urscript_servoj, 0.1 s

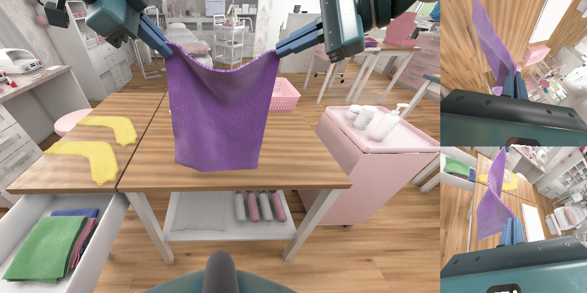R joints 100 54 -66 101 111 -60 117, 509 -126 1204, 44 74 -51, 71 6 71, 3. L joints 152 40 -126 101 -51 49 131, 499 108 1207, 51 -46 -73, 82 1 57, 3. Torso joints 342. Base. Head 0 40. Camera 114 0 1280, 77 0 -64, 0 -100 0
servoj([1.7371, 0.9504, -1.1539, 1.7681, 1.9364, -1.0550, 2.0448]) # right
rq_move(249) # right
servoj([2.6443, 0.6900, -2.1926, 1.7621, -0.8879, 0.8631, 2.2881]) # left
rq_move(248) # left
set_torso([0.342])
set_base([0.000, 0.000, 0.0000])
set_head([0.0015, 0.6995])

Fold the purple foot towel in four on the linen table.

servoj([1.7349, 0.9371, -1.1500, 1.7213, 1.9951, -1.0932, 2.1135]) # right
rq_move(254) # right
servoj([2.6443, 0.6902, -2.1925, 1.7624, -0.8883, 0.8626, 2.2868]) # left
rq_move(255) # left
set_base([0.000, 0.000, -0.0001])
